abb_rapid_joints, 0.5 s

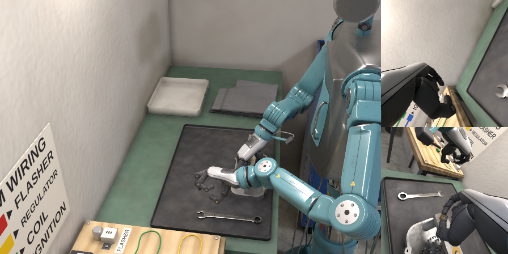R joints 28 1 -66 105 1 -82 36, 342 103 105, 0 0 -100, 83 56 0, 5, tips 16 32 107, 22 60 109, 7 45 63. L joints 6 58 -36 124 -18 -46 55, 463 288 155, 53 18 -83, -83 31 -46, 17, tips 17 -25 106, 17 -69 107, 6 -44 74. Torso joints 392. Base. Camera 291 1300 1089, 17 -82 -56, -98 -18 -3
T_ROB_R: MoveAbsJ [27.9,1.4,-66.4,104.9,1.4,-82.4,36.4], vmax, fine, tool0;
T_ROB_R: g_MoveTo 5.2;
T_ROB_R: Set_thumb [15.7,32.0,107.1];
T_ROB_R: Set_index [21.7,59.6,109.4];
T_ROB_R: Set_middle [6.6,45.0,63.0];
T_ROB_L: MoveAbsJ [6.1,58.1,-36.1,123.9,-18.5,-46.5,55.4], vmax, fine, tool0;
T_ROB_L: g_MoveTo 16.6;
T_ROB_L: Set_thumb [17.0,-24.8,106.1];
T_ROB_L: Set_index [17.2,-69.3,107.2];
T_ROB_L: Set_middle [6.0,-43.7,73.8];
Set_torso [392.3];
Set_base [0.0,0.0,0.0];

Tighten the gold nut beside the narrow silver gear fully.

T_ROB_R: MoveAbsJ [27.9,1.6,-66.2,104.8,1.5,-82.3,36.4], vmax, fine, tool0;
T_ROB_R: g_MoveTo 11.7;
T_ROB_R: Set_thumb [14.3,27.1,107.7];
T_ROB_R: Set_index [20.4,64.6,109.6];
T_ROB_L: g_MoveTo 16.2;
T_ROB_L: Set_thumb [16.9,-24.8,106.1];
T_ROB_L: Set_index [17.1,-69.3,107.2];
T_ROB_L: Set_middle [6.3,-43.8,74.0];
Set_base [0.1,0.0,0.0];
